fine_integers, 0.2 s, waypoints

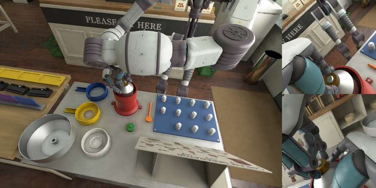R 573 -235 170, 12 86 -50, 99 -13 1, 49, tips 25 11 153, 24 106 154, 9 55 80. L 576 -229 211, -1 -1 -100, 99 -14 0, 14, tips 23 -34 153, 23 -82 154, 9 -55 84. Camera 1017 26 712, -60 -22 -77, -37 93 3
57347,-23520,17042,-17015,-15023,-9970,4943,2518,1107,15334,2351,10650,15445,868,5529,8015,57575,-22895,21123,23724,20569,-145,1409,2339,-3394,15260,2290,-8220,15439,889,-5466,8366

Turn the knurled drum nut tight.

57311,-23471,16416,-17037,-14998,-9833,3407,2007,1701,15314,2195,9855,15449,866,5531,8004,57580,-22882,21123,24877,19210,-16,0,2373,-5845,14468,2703,-5819,14693,889,-5466,7966
